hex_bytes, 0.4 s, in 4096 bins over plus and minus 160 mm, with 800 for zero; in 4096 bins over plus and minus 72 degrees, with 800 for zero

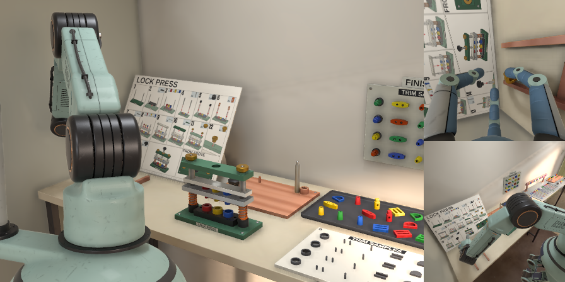R -275 548 1589, 57 65 50, -74 67 -3, 44, tips 0 -30 147, 26 15 147, -26 15 147. Base. Camera 610, -1 30 95, 100 3 0

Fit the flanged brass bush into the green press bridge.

7F98107FE86C7D2757B1B800800800800800800800800800800800800
